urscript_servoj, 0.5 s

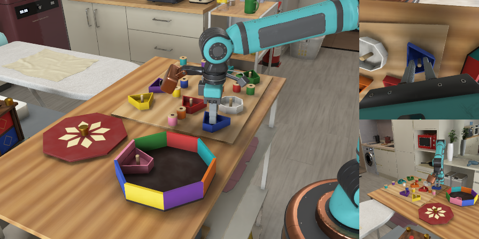R joints -26 -5 107 0 78 14, 548 234 39, 0 0 -100, -19 98 0, 23. Base. Camera 288 1107 579, 34 -79 -52, -93 -38 -2
servoj([-0.4473, -0.0869, 1.8704, 0.0009, 1.3585, 0.2517])
rq_move(203)
set_base([0.000, 0.000, 0.0000])

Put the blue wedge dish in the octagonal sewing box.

servoj([-0.4482, -0.0859, 1.8718, 0.0006, 1.3570, 0.2614])
rq_move(255)
